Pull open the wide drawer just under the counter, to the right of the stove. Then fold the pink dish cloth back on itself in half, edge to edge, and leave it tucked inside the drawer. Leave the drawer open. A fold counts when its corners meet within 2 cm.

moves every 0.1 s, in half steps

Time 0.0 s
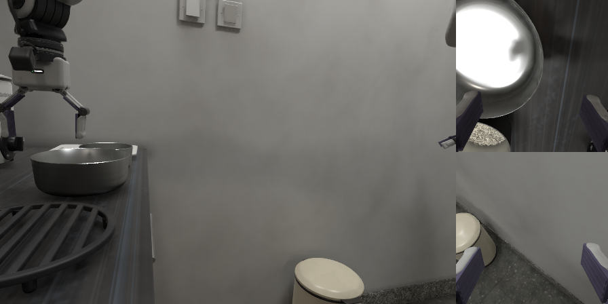C509 R727525535432558545555501583096e744426477 L418516371500600500404500473096e481418353

R502498498 L504496499500500500460
L504492513502500500460
L506484535504502501460
L510476564508504501460
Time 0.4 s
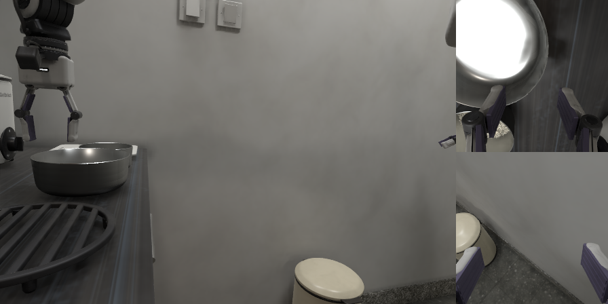C509 R727525535432558545555501583096e744426477 L418514376500600502403500474044e481417353

L516472588512506500476
L524472603514508500500
L531474608516508503500
L537480607518508503500
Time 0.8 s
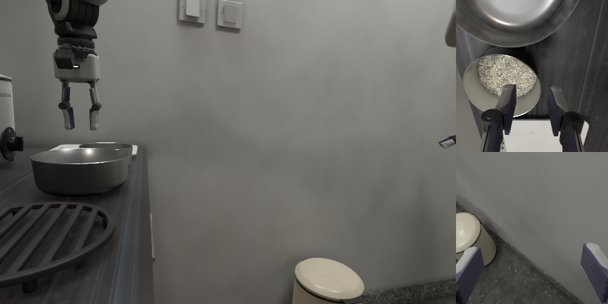C509 R727525535432558544555501583096e744426477 L422509398499599511402501479033e480412359

L542484604518508503500
L550492601520508501500
R500500498 L557500599520508501500
L563508596520508503500
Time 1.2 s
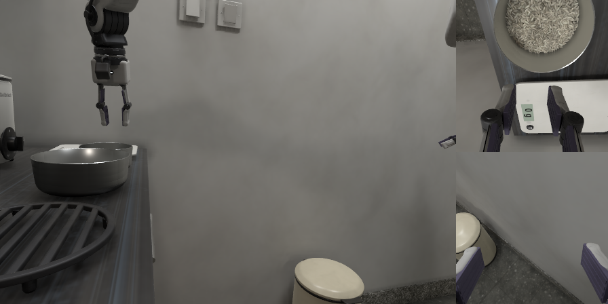C509 R727525535432558545555501583096e744426477 L432509419498597523401502485033e481407366

L571516589519506505500
L578526578519504505500
L582536566519502505500
L587546551517500507500
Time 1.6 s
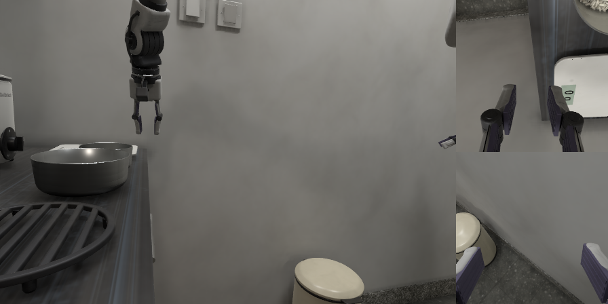C509 R727525535432558544555501583096e744426477 L447516435495594534401499487033e482405375

L588556533514498510500
L581558511512498512500
L564554490506496513500
L554548478502494512500e506518535
